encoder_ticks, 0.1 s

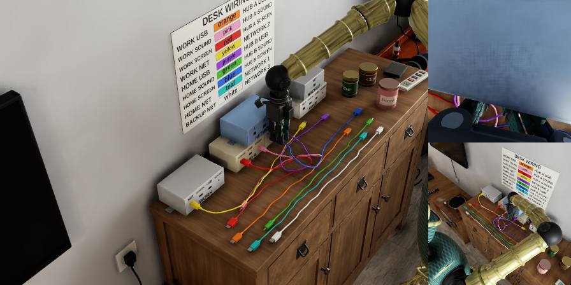R joints 121 22 56 101 -62 -67 64, 715 4 55, -3 0 -100, 0 -100 0, 19. Torso joints 560. Camera -136 1241 1211, 54 -57 -62, -76 -65 -6
3423,2296,2690,3199,1341,1287,2779,19,560

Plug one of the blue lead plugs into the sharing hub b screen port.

3422,2293,2686,3191,1332,1293,2777,0,559
